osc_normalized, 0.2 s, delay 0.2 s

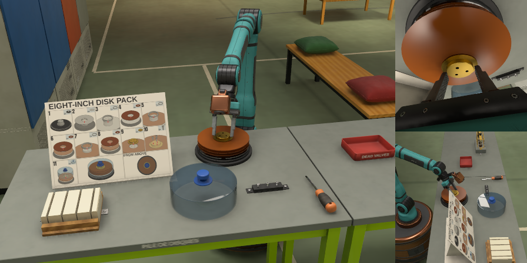R 586 -38 83, 49 -3 -87, 6 100 0, 58. Base. Camera 1937 138 814, -87 -18 -47, -18 98 -3

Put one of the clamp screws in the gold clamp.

[0.008, 0.005, 0.059, 0.000, 0.000, 0.000, -0.23, 0.000, 0.000, 0.000]
